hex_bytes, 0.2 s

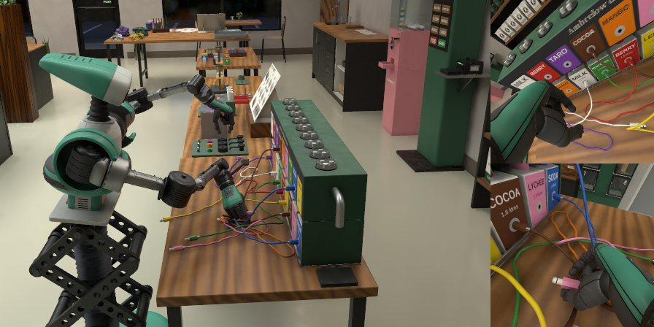R -2 859 1681, 48 88 -2, 4 -4 -100, 13, tips 15 27 125, 15 68 125, 7 42 74, -10 40 63, -21 39 60. L -94 612 1981, 0 100 0, -97 0 -24, 13, tips 15 -27 124, 15 -67 126, 6 -44 74, -10 -40 66, -21 -39 60. Base. Camera 875, -1 36 93, 100 2 0

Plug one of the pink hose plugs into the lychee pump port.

7D48047D3800800800CB27F27F68077F880F8068018027F48007FE80C800800800800800800800800800DC2800800800800800800800800800800800800800800800800800800
